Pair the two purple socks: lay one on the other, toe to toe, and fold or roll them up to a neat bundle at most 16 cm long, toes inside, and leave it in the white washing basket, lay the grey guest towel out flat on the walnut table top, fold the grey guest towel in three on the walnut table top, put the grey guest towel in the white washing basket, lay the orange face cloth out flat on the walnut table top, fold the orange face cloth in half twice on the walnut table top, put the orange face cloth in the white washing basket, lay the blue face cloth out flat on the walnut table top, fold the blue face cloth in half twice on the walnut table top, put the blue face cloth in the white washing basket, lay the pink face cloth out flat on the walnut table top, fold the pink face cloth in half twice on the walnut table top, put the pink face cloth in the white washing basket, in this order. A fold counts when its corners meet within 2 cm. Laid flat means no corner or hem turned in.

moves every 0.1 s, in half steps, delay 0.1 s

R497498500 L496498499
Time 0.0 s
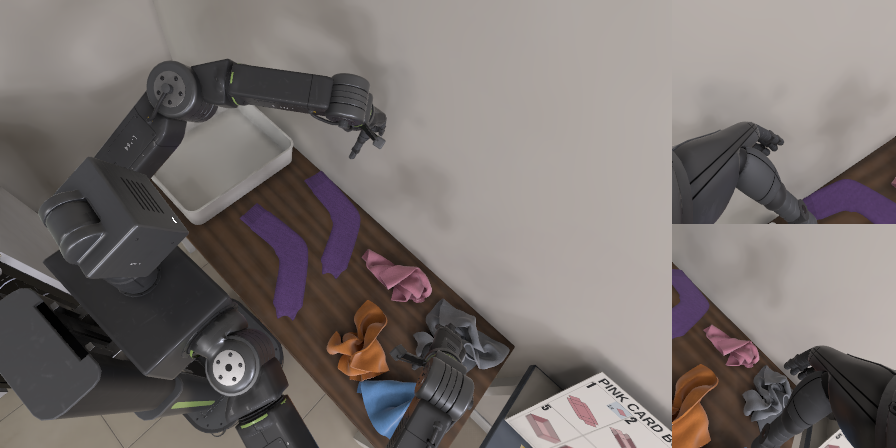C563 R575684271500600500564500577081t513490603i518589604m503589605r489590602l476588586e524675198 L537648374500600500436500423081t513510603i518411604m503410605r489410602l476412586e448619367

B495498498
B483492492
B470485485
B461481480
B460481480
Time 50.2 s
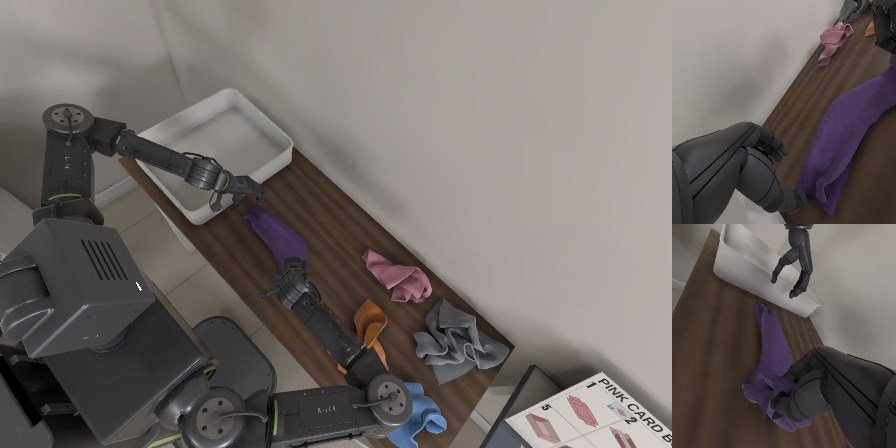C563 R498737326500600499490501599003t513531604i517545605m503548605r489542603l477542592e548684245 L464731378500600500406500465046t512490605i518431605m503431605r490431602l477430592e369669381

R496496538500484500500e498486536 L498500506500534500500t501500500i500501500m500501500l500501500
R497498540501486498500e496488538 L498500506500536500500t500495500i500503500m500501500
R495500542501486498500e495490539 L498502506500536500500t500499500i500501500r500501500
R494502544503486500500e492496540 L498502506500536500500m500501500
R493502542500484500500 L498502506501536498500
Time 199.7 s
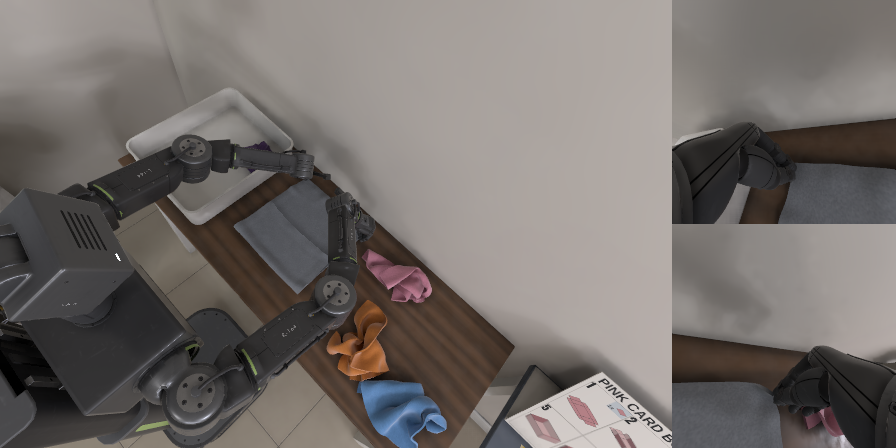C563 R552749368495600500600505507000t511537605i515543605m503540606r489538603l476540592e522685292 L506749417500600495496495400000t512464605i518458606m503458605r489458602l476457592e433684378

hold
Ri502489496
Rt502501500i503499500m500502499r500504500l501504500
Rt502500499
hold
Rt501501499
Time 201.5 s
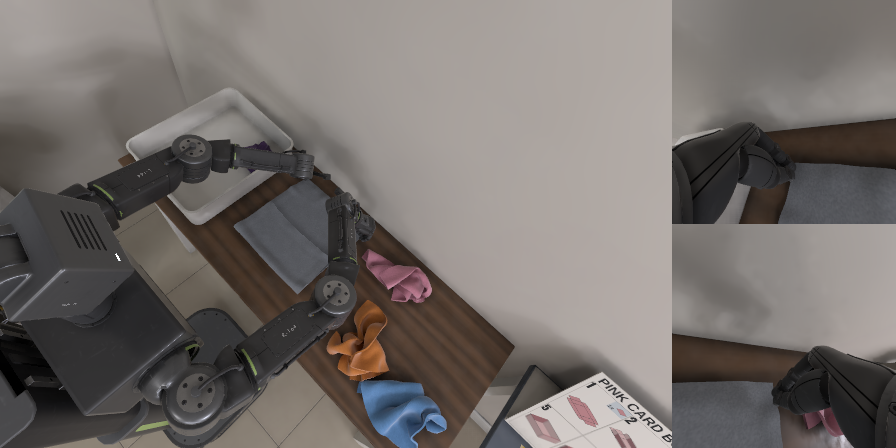C563 R552749368495600500600505507000t511536605i518541605m503541605r489542603l477544592e522685292 L506749417500600495496495400000t512463605i518457606m503458605r489458602l476457592e433684378

Rt502507498i500497499
Rt501503499i499498499m500499499
Ri499498499
Rt502506498i499496499
Rt502509497i499494498m501498499
Rt502510497
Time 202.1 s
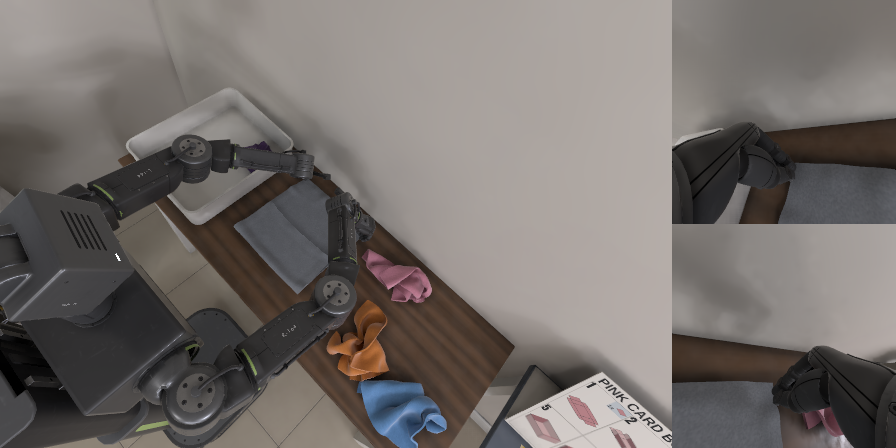C563 R552749368495600500600505507000t512537604i518543606m503542605r489542603l477544592e522685292 L506749417500600495496495400000t512463605i518457606m503458605r489458602l476457592e433684378

Rt502508497i500494498
Rt502506498i500495498m500498499
Rt502505498
Rt501504499i499497499
Rm500499499
hold
Ri500497499
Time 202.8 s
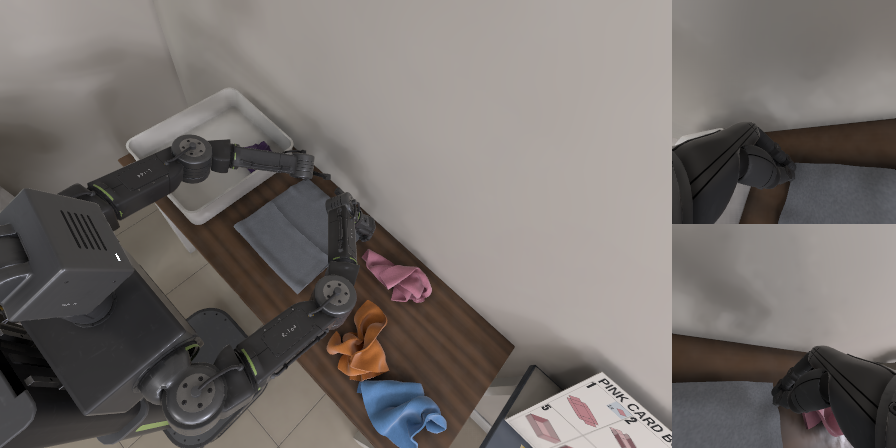C563 R552749368495600500600505507000t511537605i518543606m503542605r489542603l477544592e522685292 L506749417500600495496495400000t512463605i518457606m503458605r489458602l476457592e433684378

Rt502506498
hold
hold
Rt502506498
hold
hold
Rm500498499
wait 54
Rt502505499
Rt501503499i499498499m500499500r500501500l500501500 Lt501497499i500503499m500500499r500499500l500499500
R501498498500498497500t501495500i500505500m500506500r500507500l500504500 L497498500503500500500t501505500i500495500m500494500r500493500l500494500
R504498501t501498500i500504501m500502500r500502500l500502500 L499498502503502500500t501502500i500499500m500498500r500497500l500497500
R504498501500498497500t501494500i500506500m500506500r500506500l500504500 L499498502503502500500t501507500i500492500m500494500r500494500l500494500
R504498501t501499500i500503500m500501500r501500500l500502500 L499498502503502500500t500503500i500498500m500498500r500499500l501498500
R504500501502498497500t501494500i500507499m500506500r500506500l500505499 L497500500503502500500t500507500i500494499m500493500r500494500l500495500
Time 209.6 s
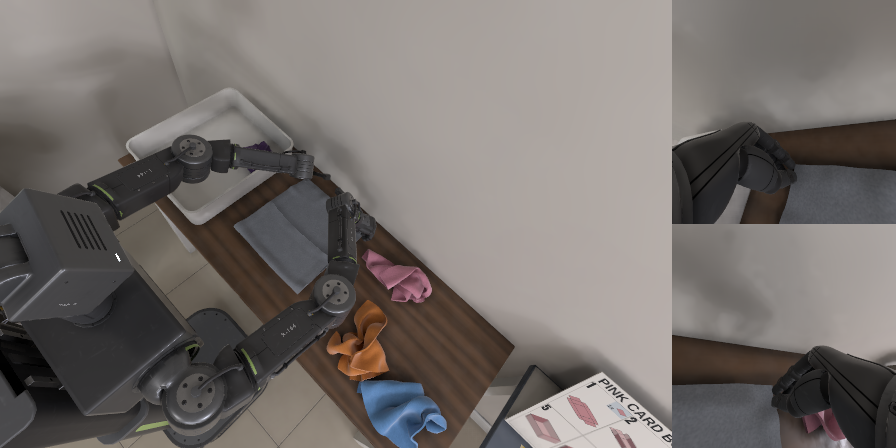C563 R553749369496600499600504508002t512532605i518546606m503547605r489548603l477548592e522685293 L507749418500600496495496400005t513469605i518451606m503452605r489452602l477450592e433684378

R504500501t501498500i500502500m500501500r500501500l500502500 L497500500t500502500i500499499m500498500r500498500l500498500
R504500498500498497500t500494500i500507500m500506500r500506500l500506500 L497500500502502501500t500507500i500494500m500494500r500493500l500494500
R504500498t500498500i500502500m500502500r500502500l500503500 L499500502t500502500i500498500m500498500r500498500l500497500
R503500500t500493500i500507500m500507500r500507500l500507500 L499500502503502500500t500507500i500493500m500493500r500493500l500493500
R503500500501498498500t500498500i500501500m500501500r500501500l500502500 L497500500t500502500i500498500m500498500r500498500l500498500
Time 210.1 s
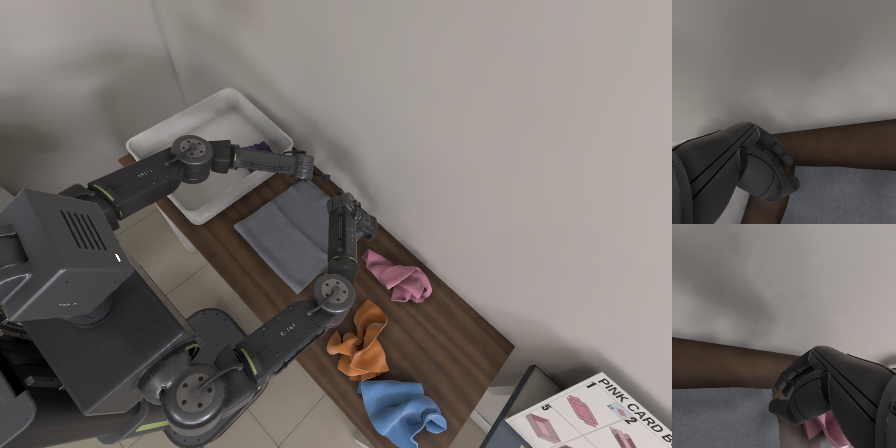C563 R555750369498600499600502509017t513525605i518554606m503554605r489555603l477556592e521686293 L507750418500600498494498400019t512476605i518445605m503444605r489444602l477443592e433684378

R500502500t500494500i500506500m500506500r500506500l500506500 L497500500t500507500i500494500m500494500r500494500l500493500
R501502498t500498500i500501500m500501500r500501500l500502500 L497502500t500502500i500498500m500498500r500498500l500498500
R501502498t500493500i500507500m500506500r500506499l500507500 L498502499t500507500i500493500m500493500r500494500l500493500
R501502498t500499500i500501500m500501500r500501499l500501500 L498502499500502500500t500502500i500498500m500498500r500499500l500499500
R498502499t500494500i500506500m500506500r500506500l500506500 L498502499t500506500i500494500m500494500r500494500l500494500
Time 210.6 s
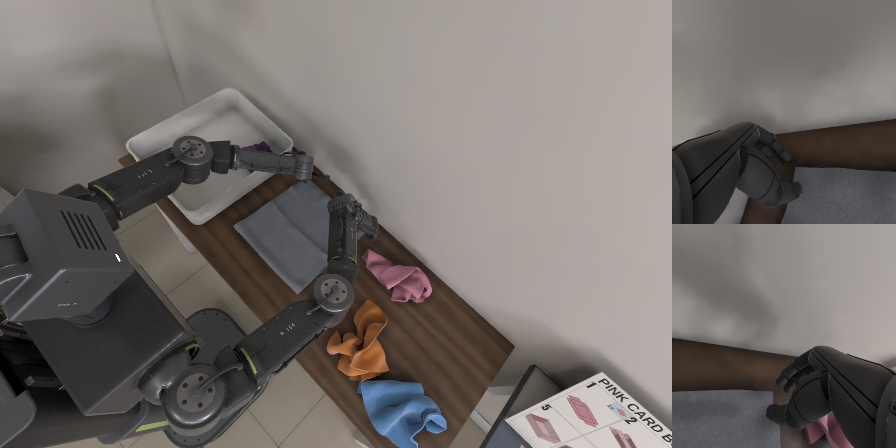C563 R556750370498600500599502510027t512520605i518559606m503559605r489559602l477561592e521686294 L507750419500600498493498400031t512482605i518439605m503439605r489439602l476437592e433685378

R498504499t500492500i500508500m500509500r500509500l500508500 L497504498t500507500i500494500m500494500r500493500l500494499
R498506499t500492500 L497508498
R500512497 L497512498
R500516497500500503500 L498516499497500500500
R498520496 L498520499
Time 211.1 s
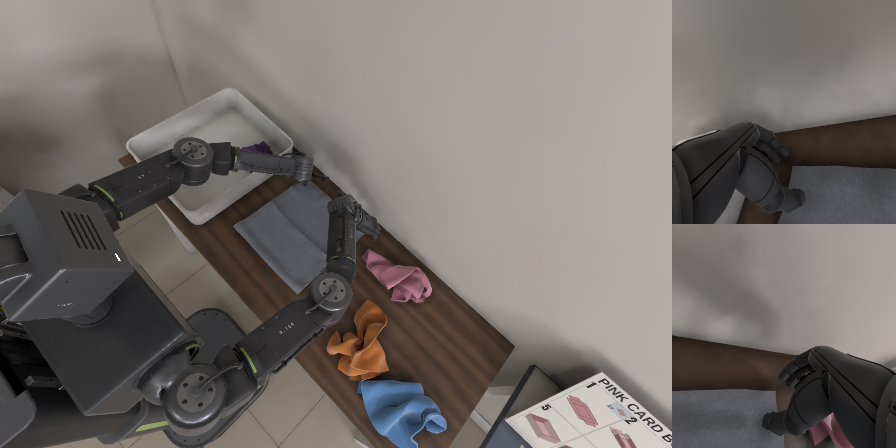C563 R556753370497600500599503510044t512511605i518567606m503568605r489568602l477569592e520688294 L507753419500600497493497400044t512489605i518433605m503433605r489432602l476431591e434686377

R498518496 L497518498
R497512498 L497512498
hold
hold
R498504499
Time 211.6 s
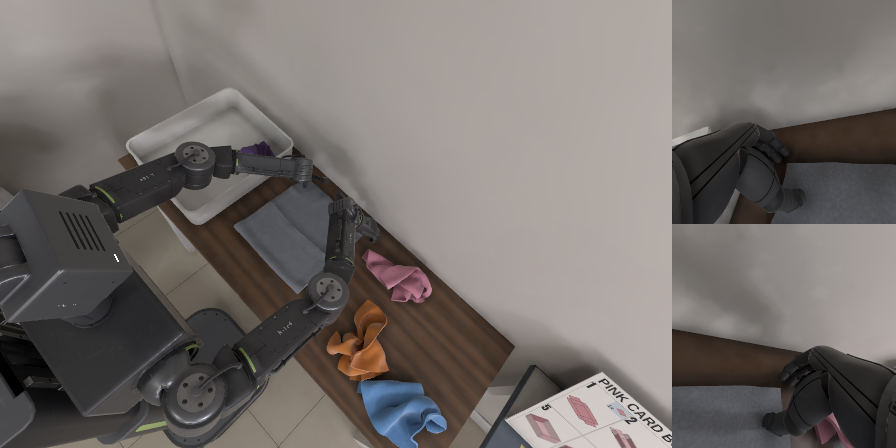C563 R556755370497600500599503510044t512511605i518567606m503568605r489568602l477569592e519689295 L507755419500600497493497400043t512489605i518433605m503433605r489432602l476431591e435687376

Lt500501500
Lm501500500
Rm500499500r500499500 Lt501500500r500501500
Rt501500499i500500499
R497504498499500502500t501503500i500498500m500497500r500497500l500498500 L498502496497500500500t500497500i500503500m500503500r500503500l500502500
Rt501505500i500498500m500499500r500494500l500494500 Lt500496500i500502500m500501500r500506500l500506500
R494504498t501509500i500496500m500498500 L498504496t501491499i500505500m500502500
R494504498500500503500t501514498i500493499m500498499 L499504494t501486498i500508499m500503499r500504500l501504500
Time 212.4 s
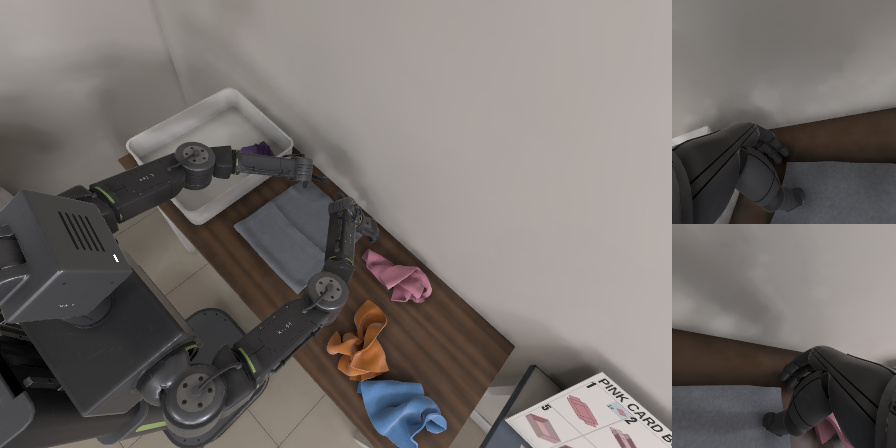C563 R555755370496600500599504510038t513515604i518566605m503566605r489562602l477564592e518689295 L506755418500600496493496400036t513483604i518434605m504435605r489438602l476436591e435687376

R494504498t501511498r500498500l500498500e499496504 L498504493t501490498i500507499r500503500l501503500
R494502498t501512497i500492499m500496499r500497500l500497500 L498502493497500500500t500489498i500508499m500505499r500503500l500503500
R494502498t500511498i500493500m500495500r500497500l500497500 L496502495t500490498i500506499m500505500r500503500l500504500
R494502498499500502500r500497500l500497500 L496502495t500491498i500506499r500503500
R494502495t500508498i500495499m500496500r500496500l500497500 L496500495t500492498i500505499m500504500r500504500l500504500
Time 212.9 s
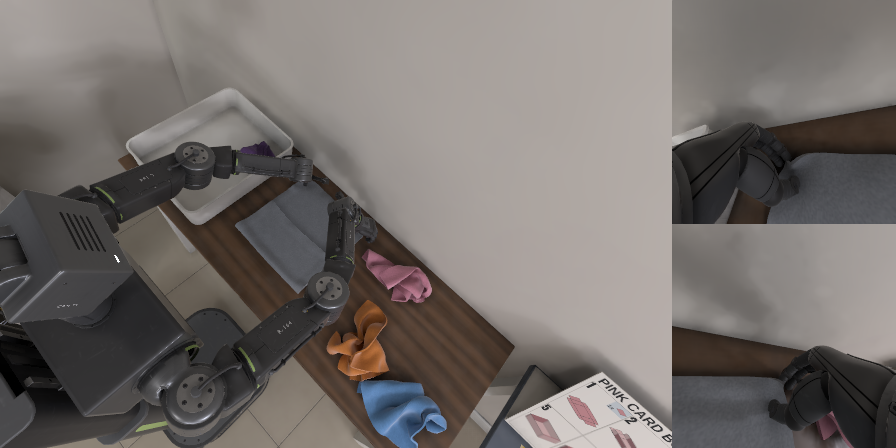C563 R554755370495600500599505510018t514528602i518557605m503560604r489559602l477560592e519688295 L507755417500600494493494400018t514473602i518444604m504441604r489442602l477441591e434688376

R494502495t500506499i500495499m500496500r500496500l500496500 L496500495t500493499i500504500r500504500
R492502497t500505499i500495499m500496500r500496500l500496500 L496500495m500503500l500503500
R492500497t500504499l500497500 L496500495t500495499i500503500m500503500r500503500l500503500
R492500497t500505499i500497500m500497500r500497500l500497500 L496500495t499494499i500504500m500503500r500503500l500503500
L498500493m500503500r500503500l500503500
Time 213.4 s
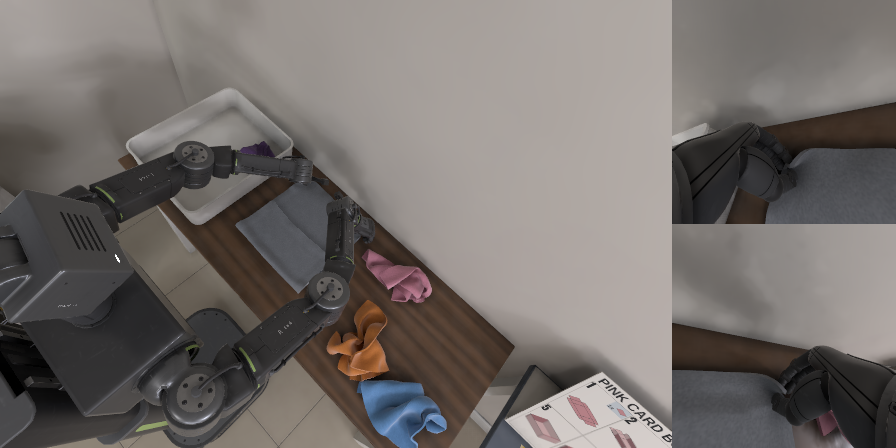C563 R553755369494600499599506510007t514534601i518551604m503555604r489553602l477555592e519688295 L506755416500600494493494400008t515467602i518449604m504446604r489447602l477446591e434688376

R494500498i500497500m500498500r500498500l500498500 L498500493t499494498i499504499m500503500r500503500l500503500
R492498497t500504499i500496499m500497500r500497500l500497500 L498500493t500494498i499505499m500503500r500503500l500503500
R492498497500500497500 L496498492503500500500m500503500
R492498497501500496500t500504499r500498500l500498500 L496498492506500499500t500494498r500502500l500502500
R492496497501500493500t500505499i499496499m500498500r500498500l500498500 L496496492506500499500i500506498m500502499r500502500
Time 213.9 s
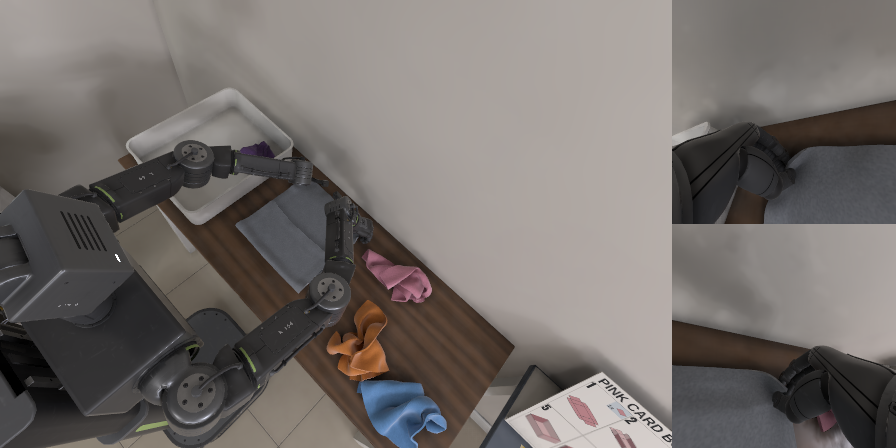C563 R552755369496600500599504510002t514536601i518550604m503551604r489549602l477551592e520688294 L506755415500600496493496400003t514465602i517449605m504450604r489452602l477450591e433687377

R492496497501500493500 L496496492506500499500t500494498m500502499l500502500
R491496498i500495499 L497496490506500499500
R492496497501500496500t500505498i500494499m500498500r500498500l500498500 Lt500494498i500506498r500501500
L499496494503500500500
Rt500506498i500494498 Lt500494498
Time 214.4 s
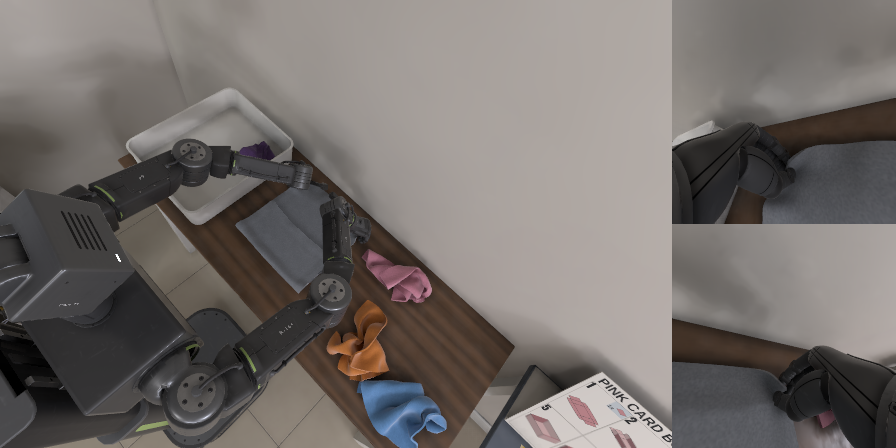C563 R551755369500600500599500510000t513537602i518549605m503549604r489547602l476548592e521688293 L506755414500600499493499400002t514464602i518450605m504450604r489453602l477452591e432687378

Ri500493498m500499500r500499500l500499500 Li500507498m500502500
Rt501506498r500499500
Rm500499500l500499500 Lt500493498r500501500l500501500
Rt501507498m500498500r500499500 Lm500502499
Rr500499500l501499500 Li499507498
Ri499492497r500499500 Li499508498m500503499r500501500l500501500
Rt501508497m501499499r500498500l500498500 Lt500492497
Ri499491497
Li500508497r500501500l500501500
R498496499500498500500m500499500 L497496498
R500492497 L497492498502502501500
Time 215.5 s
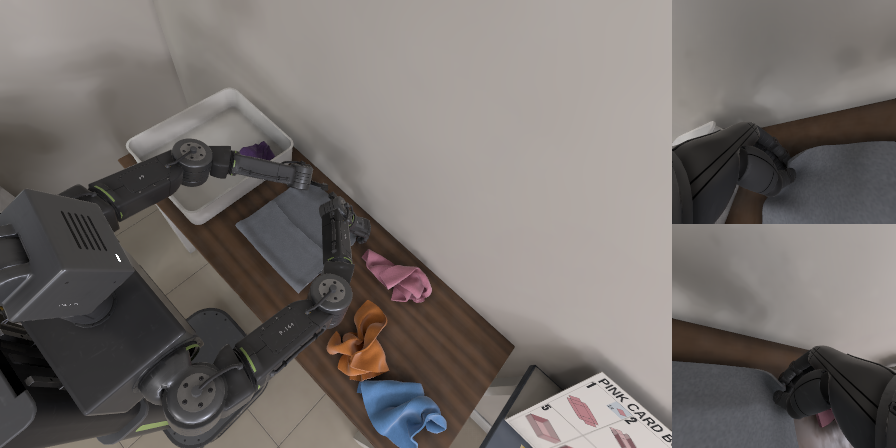C563 R551755369500600500599500510000t513538602i518549605m504547604r489543602l476545592e521688293 L506755414500600500493500400001t514465603i518450605m504452604r489455603l476454591e432687378

R498486496501494498500 L497486498502506501500
R496480495500492497500 L495480496503508500500
R495474494501490496500 L492474494503510500500
R495470491501488496500 L491470493504512498500e478478518
R492466491501488496500 L489468491504512498500
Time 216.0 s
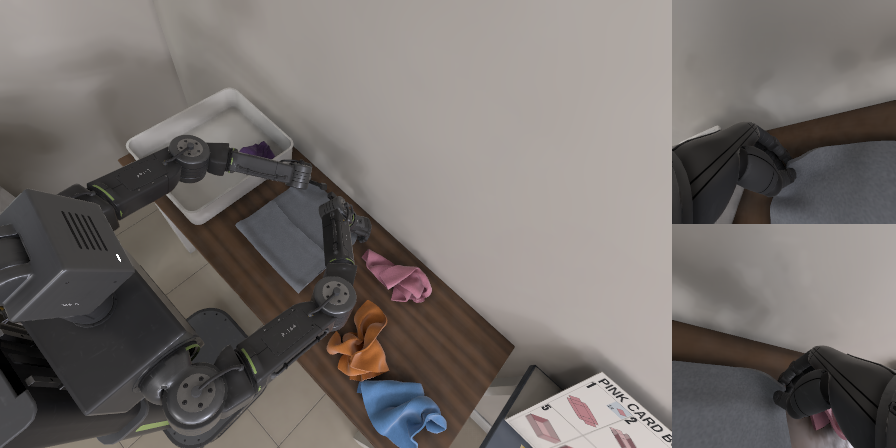C563 R551751369502600500599498515000t513538602i518549605m504546604r489543602l476545592e524685290 L506751413500600501488501401001t514465603i518451605m504452604r489456603l476454591e429685381

R493464489502486494500e522472479 L487464490506512499500
R487460487505484494500e526464477 L483460487507514498500
R483456482506482492500e529464469 L481456482508516496500
R479452478509482492500e531470460 L476452479511516493500
R474450475512480491500e530482455 L476450476512516491500e460464525
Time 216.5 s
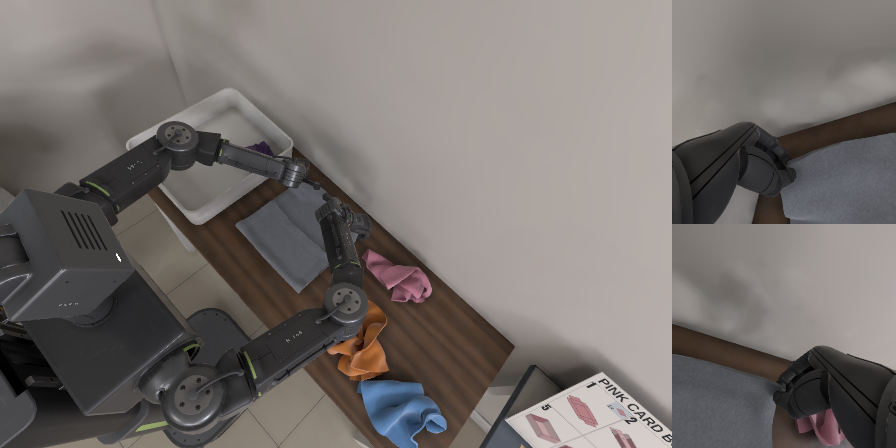C563 R548741366508600505596491528000t514538602i518549605m504546604r489543602l476545592e530678284 L502742411504600508476508403001t514465603i518451605m504452604r489456603l476454591e421679386

R471452472513480490500e528486451 L472452474512516491500e459456524
R470456470515478491500e528484448 L471456472510518490500e458460521
R470462467515478491500 L468462470510518490500
R467466467515476491500 L465464467510518490500
R464466465515476491500 L461468465510518490500
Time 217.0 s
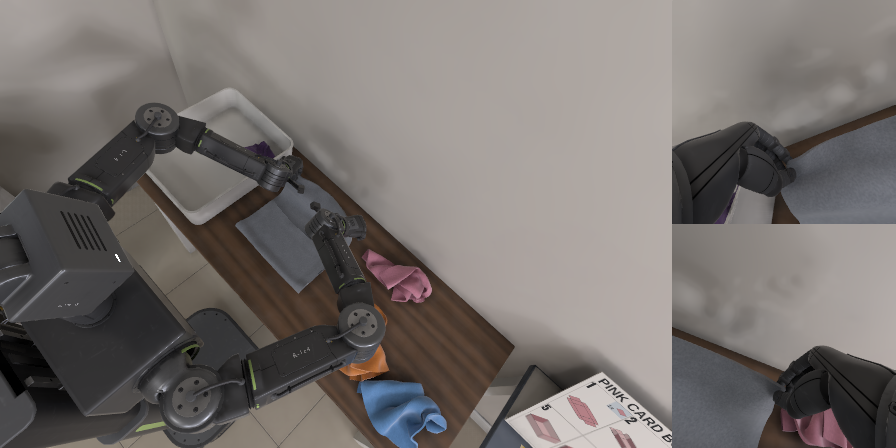C563 R542732360513598517588480542000t514538602i518549605m504546604r489543602l476545592e537675271 L496732405513598516465519409001t514464603i518451605m504452604r489456603l476454591e410671391

R461470459516476492500 L459470461511518489500
R459474455518474493500 L456472459511518489500
R457478454518474493500m500499500e515496435 L455476457511518489500e450492509
R457484454518474493500 L455484457510516487500e451494508
R457490457518476493500 L456492459510516487500
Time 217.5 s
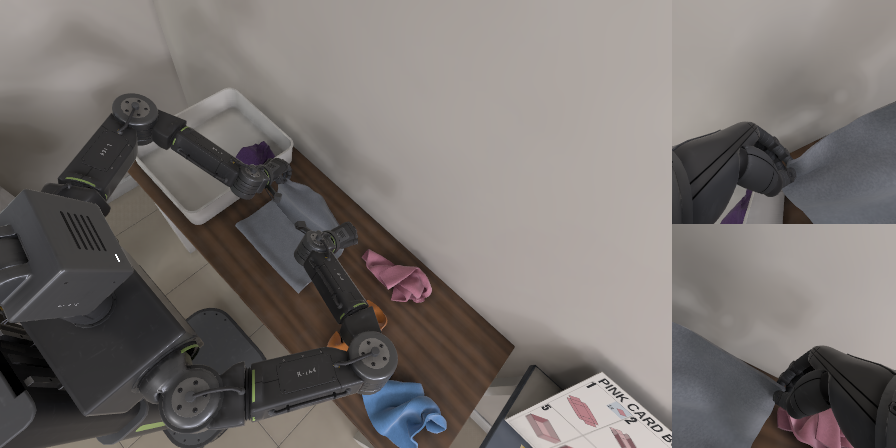C563 R534727352515594531579470554000t514538602i518550605m504546604r489543602l476545592e540674257 L488726397523595522455530416000t514464603i518451605m504452604r489456603l476454591e398669394

R459500455516478495500 L456500459511514489500
R459506455516478495500 L455506457511514489500
R457512454519478495500 L453512456513512487500
R457516454519478495500e496522446 L454516454511512486500
R456518456516480495500 L456518456510510487500
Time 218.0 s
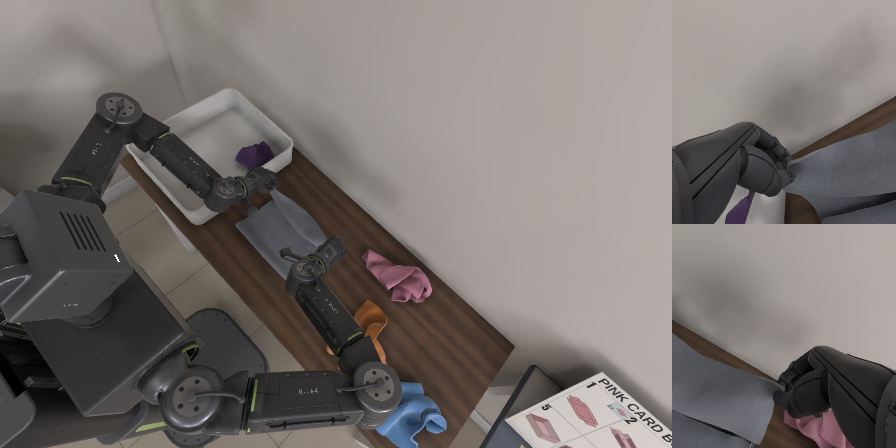C563 R524727342512587548565457562000t514538602i518550605m504545604r489543602l476545592e541678244 L478727387536589527450543425000t514464603i518451605m504452604r489456603l476454591e388674394

R457520457516482495500 L458520460509510489500
R461522459514484495500 L459524461507510491500e456554489
R463524463512486497500 L463524463507508491500e448570482
R464528465511488496500 L463526466507506491500e448570480
R466530466511490496500 L463528469509506492500e458556480
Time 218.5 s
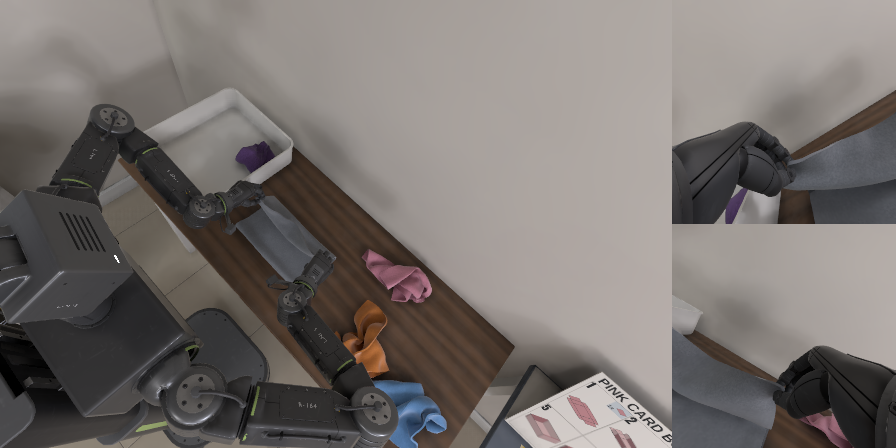C563 R516732334509582557557449565000t514538602i518550605m504545604r489543602l476545592e539683235 L470732379544585530449551431000t514464602i518450605m504452604r489456603l476454591e379685392

R469534468510490497500 L466534469508506493500e466546481
R470536470510492497500 L469538471508506493500e472538484
R474538472508494496500t500508497 L471540472505506494500e476536482
R474538475507494498500 L474538475505504494500e478534483
R479532481504496498500 L479530481e481530482
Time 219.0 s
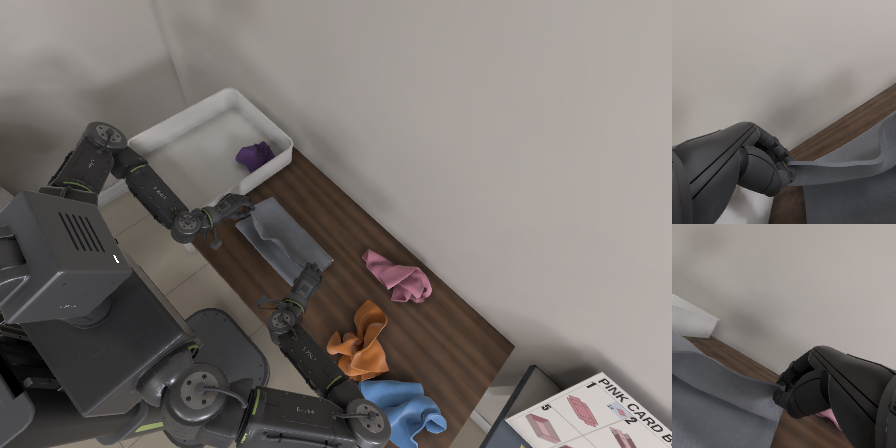C563 R509739328507577563551443564000t514538602i518550605m504545604r489543602l476545592e537690230 L463739373550581532449557436000t514464602i518450605m504452604r489456603l476454591e372694388

R487522487i500490497 L487522487502502497500e485524486
R493512492r500499500l500499500 L492512494
hold
Rm500499500
L498500499
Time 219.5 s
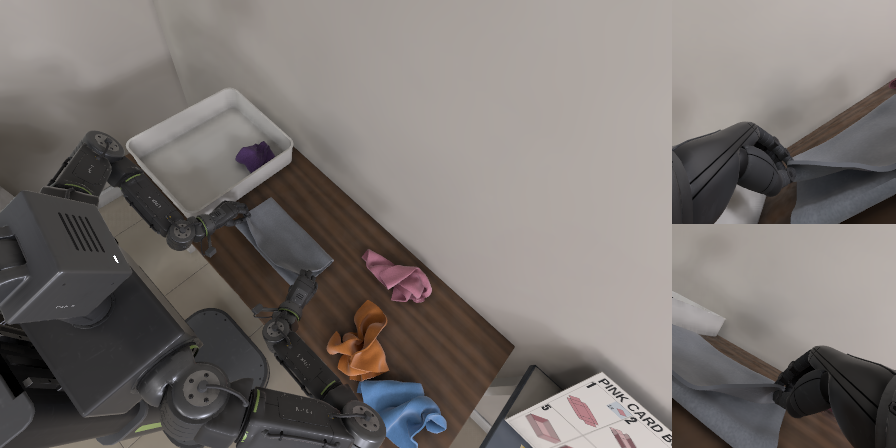C563 R507743326507576564550442564000t514538602i519549606m504544604r489542602l476544592e536691230 L461743371551579533449559437000t514464602i518450605m504452604r489456603l476454591e370697386

hold
R498500499t500509497i498490497
R497502498 L497502498
R496506495500502497500t501509496r500499500l500499500 L495506496e492508494
R493512489498504496500t501510496i500489496m500499500 L489514494e486514489
R490518487496504495500r500499500 L485520493e483516487
R488522483495506494500 L483524492e484516488
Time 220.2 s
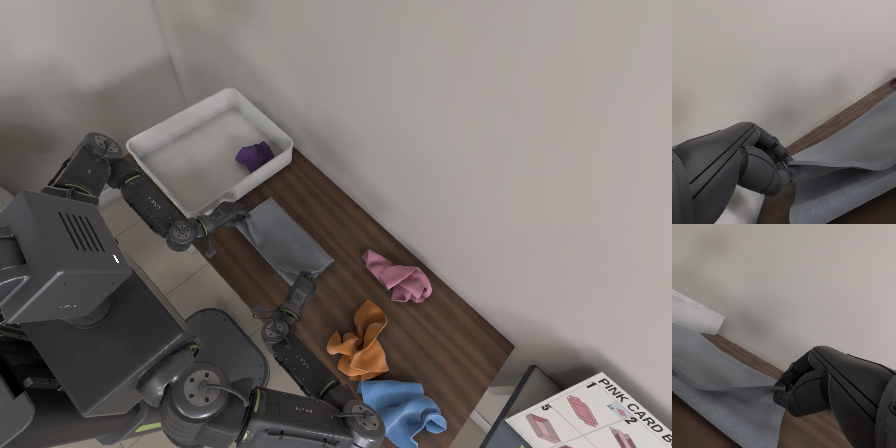C563 R506745325509577564550441564000t513538603i518549606m504544604r489542602l476543592e535693231 L460745370551579533449559437000t514464602i518450605m504452604r489456603l476454591e368699384

R488524483495506494500i499489496 L483524492e484516488
R491520485496504495500l501499500 L486520495e486514489
R493514489498502496500 L490514497e489512489
Re494510498
R497502498498502499500
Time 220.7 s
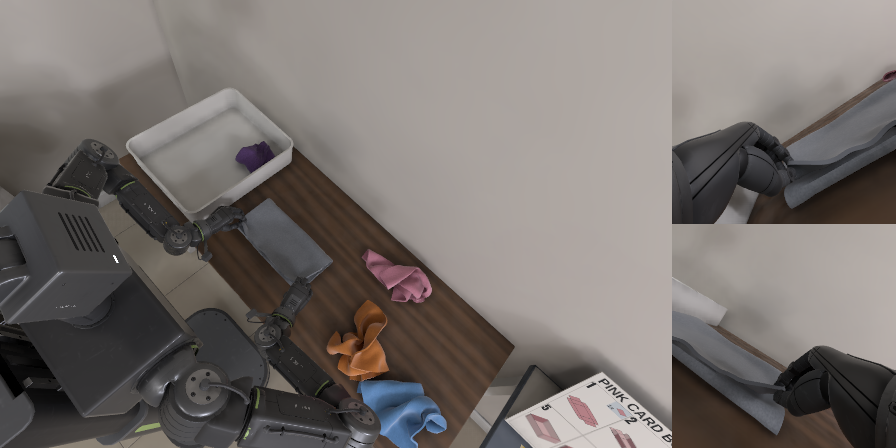C563 R505749322514578561550441564000t513539603i518549606m504544604r489541602l477542592e534696231 L457750369551579533449559437000t514464602i518450605m504452604r489456603l476454591e365702382

hold
hold
hold
R498500496 L495500496
R496500492 L492502494e491506493
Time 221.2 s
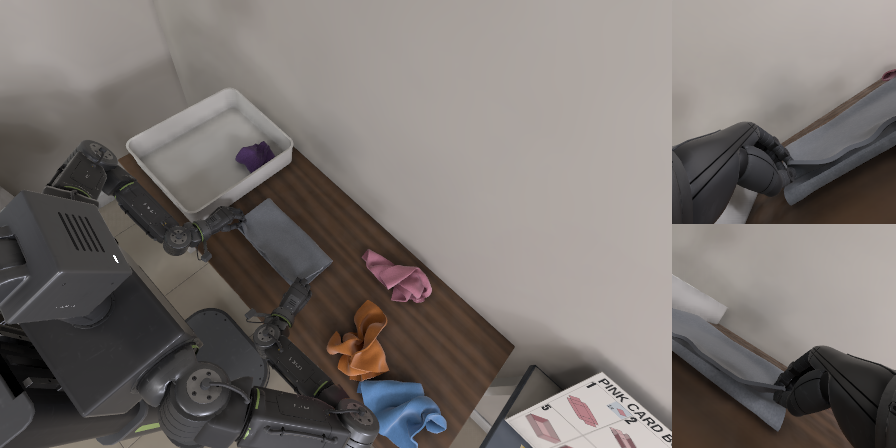C563 R505750321515578560550441564000t513539603i518549606m504544604r489541602l477542592e534697231 L457750369551579533449559437000t514464602i518450605m504452604r489456603l476454591e365702382

R495502491 L491502493e487508490
R495502491e494506488 L491502493e487510490
Re494508488 Le492506494
hold
hold
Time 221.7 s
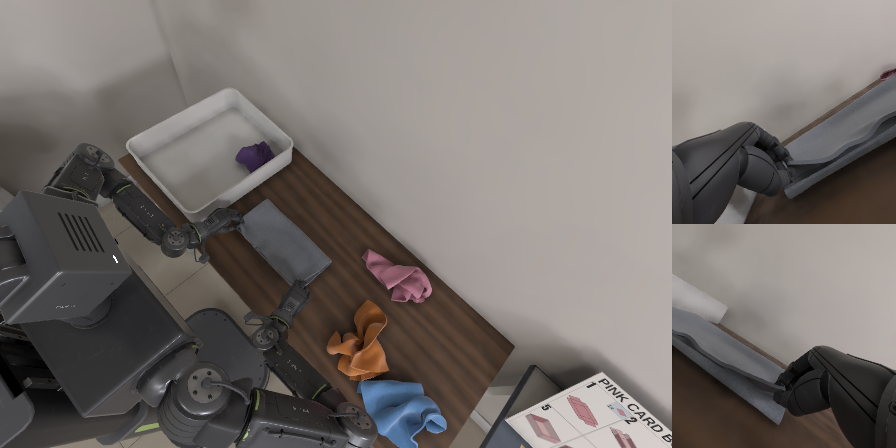C563 R504750320515578560550441564000t513539603i518549606m504544604r489541602l477542592e533698229 L456750368551579533449559437000t514464602i518450605m504452604r489456603l476454591e363704380

hold
R497498498 L498498499
R496498495t501505498i499491497m500501500r500502500l499502500 L496498495t500493498e493506492
R493498492t500497500i499496498m500503500r500505500l500503499 L495498494t500495498i499506498m500501500e489508491
R493498492499500502500t500492501i499499499m500505501r500507500l500507500 L492498494499500502500t499496498e486506489
R493496492t500489501i499503499m500508501r500507500l500509500 L492496494498500503500t499499499i499504498m499500500r500498500l500498501e488504493
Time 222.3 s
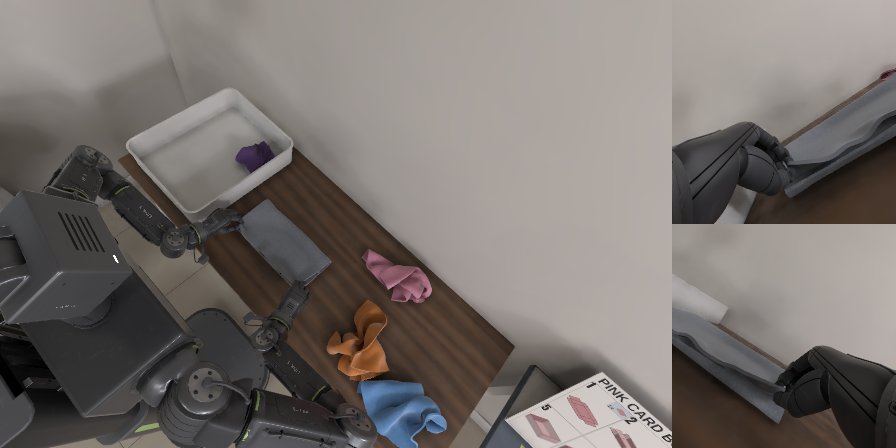C563 R503750319514578560550442564000t512535603i518548605m504546604r489546602l477546591e533698229 L455750368551580533449559437001t514464603i518450605m504452604r489456603l476454591e361705379

R495494494498500503500t500491502i500502500m500506502r500505500l500506500 L494496495t499505501i500501500m500498501r500495500l500495501e488502493
R496494495495500504500t500492501i500505500m500506501r500506500l500506500 L495494496496500502500t499510502i500496500m500494501r500491500l500493500e489500494
R498494496495498504500t500496500m500503500l500505500 L496492499495500504500i500497500m500495501r500493500e488498496
R501490498490496503500t500496500i500505500m500504500r500506500l500506500 L497490500494502508500t500509501i500494500m500494500r500492500l500494500
R506486499489494501500t500499500i500502500m500501500r500503500l500503500 L499486504496506512500t500503500i500498500m500498500r500497500
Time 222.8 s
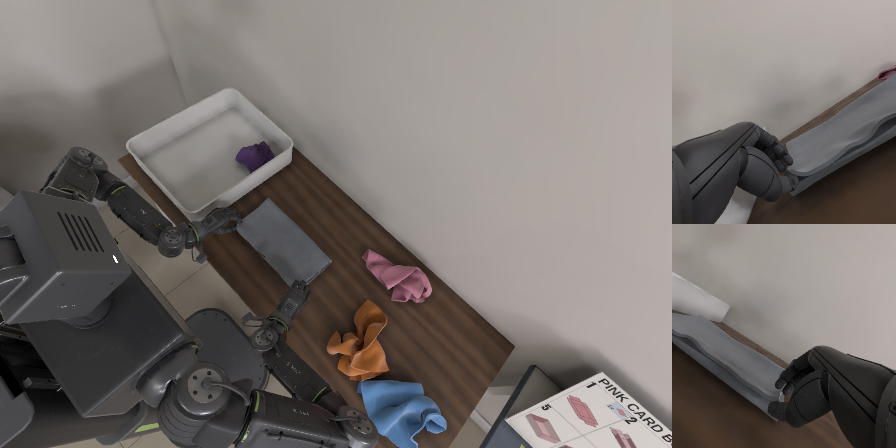C563 R503749318512582556551446567019t512523604i518555605m504555605r489555602l477557592e534696228 L454749367548583529446554435018t512476604i518446605m503445605r489445602l476445592e359704378

R510478500481488498500t500496500i500505500m500504500r500505500l500505500 L502478507498514519500t500506500i500494500m500495500r500495500l501493500
R512474501475480496500t500498500i500502500m500502500r500502500l500502500 L504472511499522524500t500502500i500498500m500498500r500498500l501497500
R512470504471476495500t500495500i500505500m500505500r500505500l500505500 L507470511496530528500t500506500i500494500m500494500r500495500l500494500
R514470505471474495500t500498500i500502500m500502500r500502500l500502500 L509470512496532528500t500502500i500498500m500498500r500498500l500498500
R515470507474474495500t500495500i500505500m500505500r500505500l500505500 L509470512494532524500t500505500i500495500m500495500r500495500l500495500
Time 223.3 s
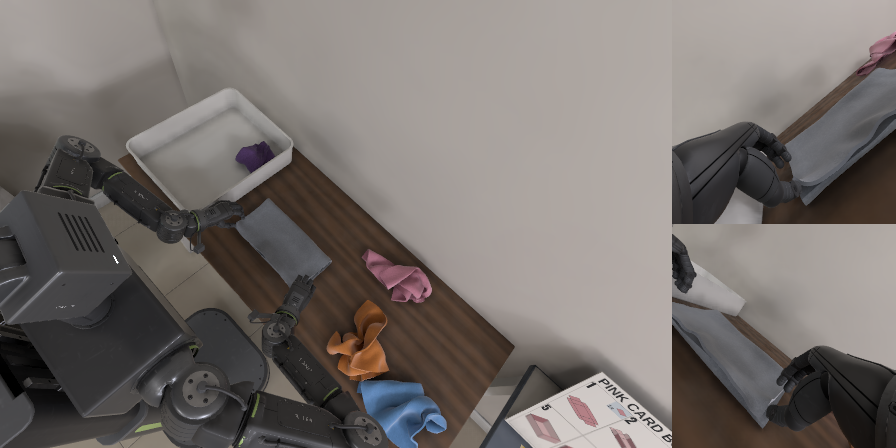C563 R505744319507590543539458582028t512519604i518560605m504559605r489560602l477562592e536686226 L455744369537591520428542445028t512481604i518440605m503440605r489440602l477438592e357695382

R515472509475474496500t500498500i500502500m500502500r500501500l500502500 L510470513494532521500t500502500i500498500m500498500r500498500l500498500
R517472511477474497500t500495500i500504500m500505500r500504500l500504500 L512472514494530521500t500505500i500496500m500496500r500495500l500495500
R517474513478474498500t500498500i500502500m500502500r500502500l500502500e513442513 L515472517495530519500t500502500i500498500m500498500r500498500l500498500
R519474515480474497500t500496500i500504500m500504500r500504500l500504500 L517474518495530519500t500504500i500496500m500496500r500496500l500496500
R521474516480474497500i500502500m500502500r500502500l500502500 L517474518495530519500t500502500i500498500m500498500r500498500l500498500
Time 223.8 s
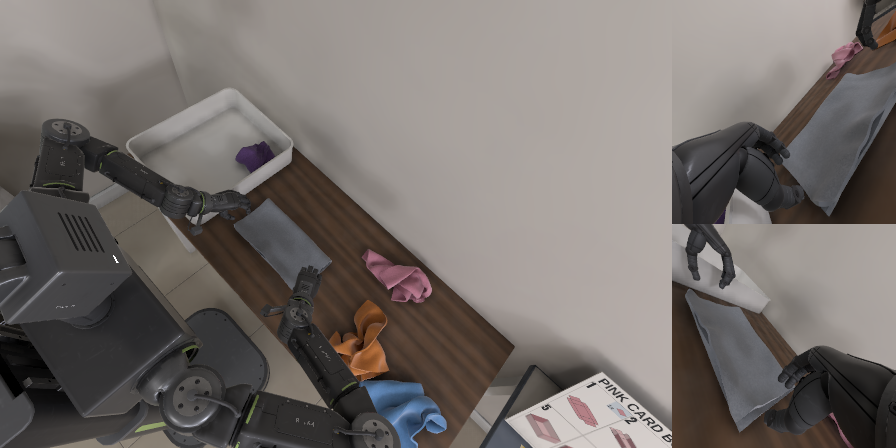C563 R509739321503596527520473594037t512515604i518564605m503565606r489565602l477567592e539674227 L458739372525596509411527463037t512485604i518436605m503436605r489435603l477433592e357685385

R521474516480476497500t500496500i500503500m500503500r500503500l500503500 L518476519495530519500t500504500i500497500m500497500r500497500l500497500
R519476518481478498500 L518476516497528518500
R515480514486482499500i500502500m500502500r500502500l500502500 L516480512497522513500i500498500m500498500r500498500l500498500
R511486511490488500500 L511486509498514509500
hold
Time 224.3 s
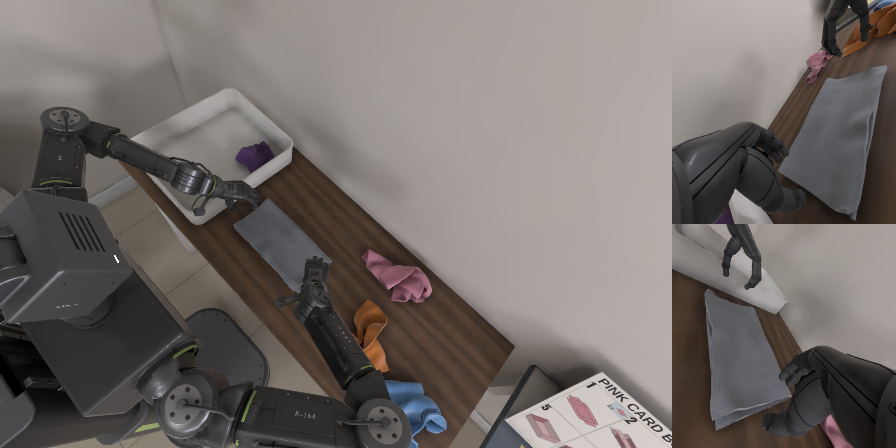C563 R513734324501599514504486599044t512511604i518568605m503568606r489568602l477570592e540663232 L462734376514599503403514480044t512489604i518432605m503432605r489432602l477430592e361680388

hold
hold
L498498499500500500500
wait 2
L501500496500502500500t500499500i500501500m500501500r500501500l500501500
L502502494t500497500i500503500m500503500r500503500
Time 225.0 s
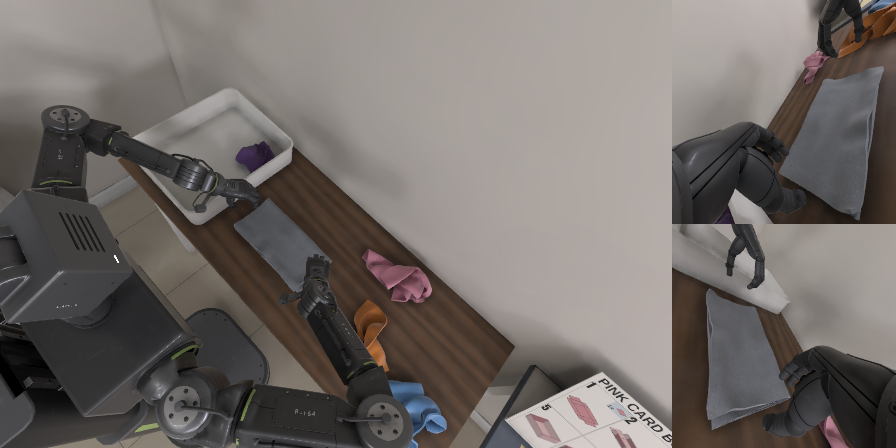C563 R514734325501599514504486599044t512511604i518568605m503568606r489568602l477570592e541662233 L462734376514599502403514481043t512489604i518433605m503433605r489432603l477430592e361679388

R497498498498502499500 L504506488499504502500t501496500i500502500m500501500l500504500
R496500499497504500500 L504510485500504503500t501491499i500504499m500502499r500505500l500506500
R493500499497506500500 L503514482499506504500t500496500i500504500m500504500l500502500
R491502498497508500500 L501516483499506504500t500498500i500502500m500502500r500505500l500505500
R488502499497510500500 L499516484499508504500r500503500l500501500
